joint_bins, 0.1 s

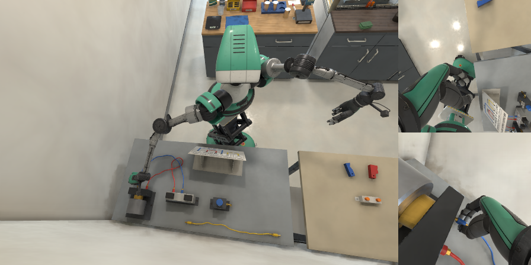R joints 109 125 -124 63 45 -64 96, -51 -846 59, -4 -6 -100, -70 -71 7, 10, tips 15 32 125, 24 56 126, 5 56 125, -10 43 56, -22 42 51. L joints 137 -5 147 62 -140 -100 48, 506 230 408, -30 -82 -49, -8 -49 87, 29, tips 15 -25 125, 24 -69 126, 7 -69 126, -10 -40 66, -21 -39 59. Torso joints 355. Base. Camera 500 -535 1355, -39 18 -90, 62 77 -11

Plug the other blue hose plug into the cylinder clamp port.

131 125 125 123 130 127 127 0 128 128 128 128 128 128 128 128 128 128 128 128 128 128 128 128 128 128 128 128 128 128 77 128 128 128 128 128 128 128 128 128 128 128 128 128 128 128 128 128 128 128
